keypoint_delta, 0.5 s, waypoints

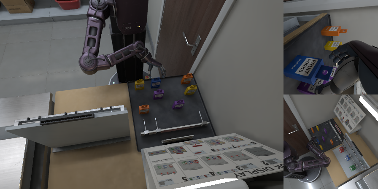R 115 784 526, 11 74 -66, 99 0 17, 63, tips 13 1 105, 18 77 105, 3 77 106, -10 77 103, -23 79 90. Base. Camera 1768, 3 89 46, 100 -4 0

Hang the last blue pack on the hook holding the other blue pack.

R501532496504501501495501499t500500500i500500500m500500500r500500500l500500500
